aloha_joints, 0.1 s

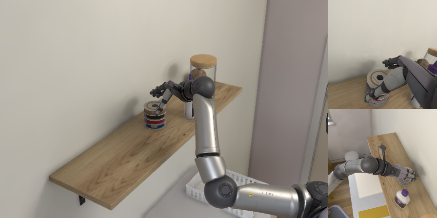R joints 97 -8 -136 87 -60 82 -160, 537 -437 86, 69 -4 -72, 16 -97 21, 81, tips 11 -13 102, 18 90 104, 3 91 105, -11 93 101. Torso joints 791. Camera 467 698 663, 3 -88 -47, -100 -3 -1
[1.688, -0.134, -2.368, 1.524, -1.045, 1.437, -2.788, 1.00, 0.011, -0.013, 0.102, 0.018, 0.090, 0.104, 0.003, 0.091, 0.105, -0.011, 0.093, 0.101, 0.791]

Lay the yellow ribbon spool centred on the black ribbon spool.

[1.727, -0.193, -2.427, 1.652, -1.109, 1.548, -2.860, 0.99, 0.011, -0.014, 0.102, 0.018, 0.090, 0.104, 0.003, 0.091, 0.105, -0.011, 0.093, 0.101, 0.791]
